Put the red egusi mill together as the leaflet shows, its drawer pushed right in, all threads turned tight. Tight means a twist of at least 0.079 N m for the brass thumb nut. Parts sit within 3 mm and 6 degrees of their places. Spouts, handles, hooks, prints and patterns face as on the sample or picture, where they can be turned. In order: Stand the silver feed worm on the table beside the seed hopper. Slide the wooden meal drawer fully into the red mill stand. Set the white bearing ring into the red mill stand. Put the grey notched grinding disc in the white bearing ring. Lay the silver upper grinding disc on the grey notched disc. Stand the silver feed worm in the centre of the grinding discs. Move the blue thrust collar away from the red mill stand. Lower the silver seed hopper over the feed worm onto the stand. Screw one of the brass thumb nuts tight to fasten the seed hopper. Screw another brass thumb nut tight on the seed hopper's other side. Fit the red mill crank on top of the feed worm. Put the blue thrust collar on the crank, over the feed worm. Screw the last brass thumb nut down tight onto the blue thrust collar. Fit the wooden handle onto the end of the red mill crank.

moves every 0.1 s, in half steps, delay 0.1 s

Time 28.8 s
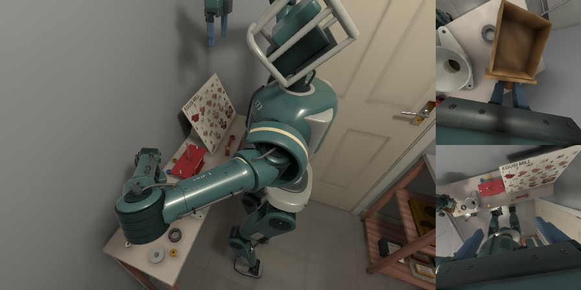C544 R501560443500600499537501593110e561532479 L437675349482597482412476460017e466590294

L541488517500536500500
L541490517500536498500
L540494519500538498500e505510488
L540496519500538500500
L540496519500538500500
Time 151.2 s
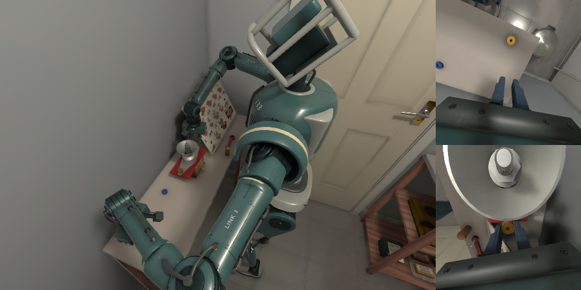C544 R472685445501600507402500519026e514593489 L437677318501600500478500403016e492608269

R500518500
R500518500
R500516500
R500514500
R500514500
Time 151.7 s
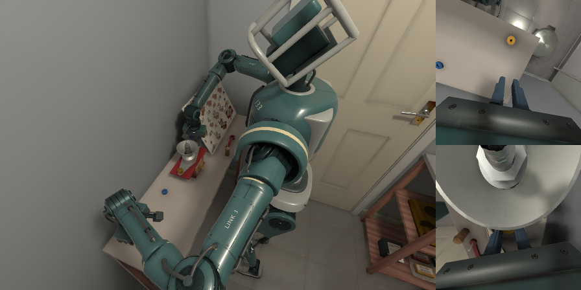C544 R472690445502600507402500519026e513596488 L437677318501600500478500403016e492608269

hold
hold
hold
R500504502500500500510
R500506502500500500504
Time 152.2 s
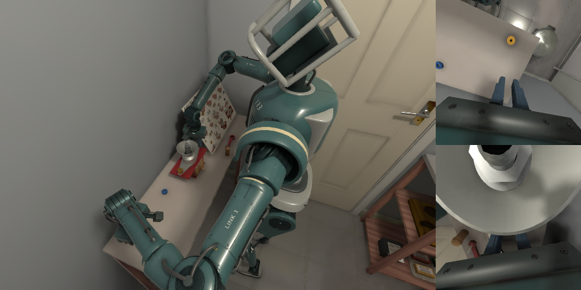C544 R472692445502600507402500519027e513597488 L437677318501600500478500403016e492608269

R499504504
R497500513
R493498506
R491500481e488498484
R495498472e485494479
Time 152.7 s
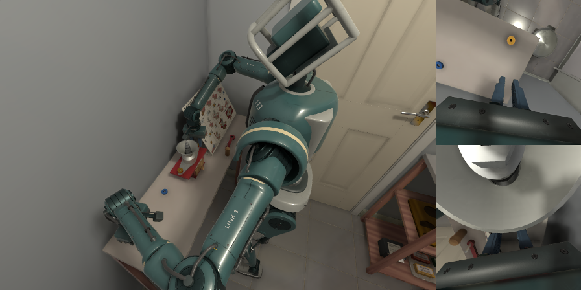C544 R471692446502600507402501519031e513598489 L437677318501600500478500403016e492608269

R506498480
R513498501
R512500526
R507500531
R496500519
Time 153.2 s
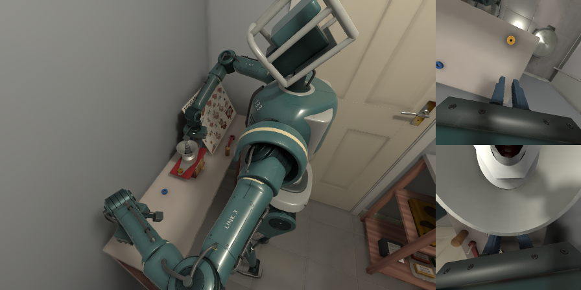C544 R472692446501600507402499519030e513597488 L437677318501600500478500403016e492608269

R487500497
R488502474
R495500470
R506500480
R513500503
